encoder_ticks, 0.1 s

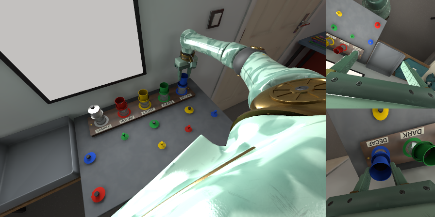R joints 56 59 -55 60 104 -99 41, 477 -545 133, 1 0 -100, 26 97 0, 48. L joints 139 34 -111 106 162 -107 98, 384 148 470, 0 0 -100, 0 100 0, 110. Torso joints 440. Base. Head -41 52. Camera 92 -50 631, 46 -41 -79, -66 -75 0
2685,2723,1422,2731,3228,923,2520,48,3633,2440,784,3252,3888,832,3158,110,440,0,0,2048,1578,2641

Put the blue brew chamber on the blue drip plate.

2671,2713,1422,2717,3213,948,2504,38,3634,2441,784,3252,3888,832,3158,110,440,0,0,2048,1580,2641
